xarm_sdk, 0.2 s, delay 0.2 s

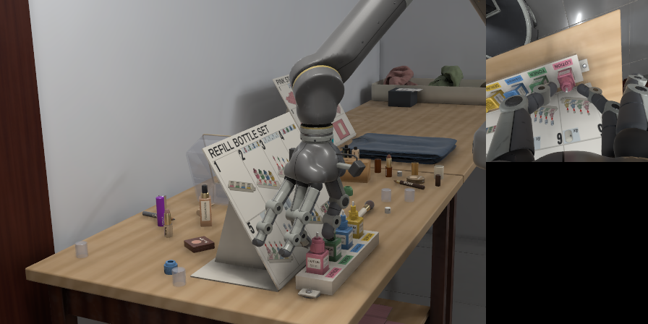R 384 483 106, 0 0 -100, 36 93 1, 37, tips 0 -31 175, 30 113 167, 0 30 178, -30 120 161. Base. Camera -64 1630 543, 45 -86 -24, -89 -46 -3
arm.set_servo_cartesian([384.2, 482.5, 106.3, 179.7, 0.1, 158.7])
arm.set_gripper_position(208)
arm.move_thumb(0.0, -30.8, 175.4)
arm.move_index(30.3, 113.2, 166.5)
arm.move_middle(0.0, 29.7, 178.3)
arm.move_ring(-30.3, 119.7, 160.7)
base.move(0.0, 0.0, 0.0)

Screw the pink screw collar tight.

arm.set_servo_cartesian([384.5, 481.9, 112.3, 180.1, 0.1, 203.4])
arm.move_thumb(0.0, -31.5, 175.3)
arm.move_index(30.3, 121.0, 160.4)
arm.move_middle(0.0, 30.3, 178.3)
arm.move_ring(-30.3, 124.0, 157.4)
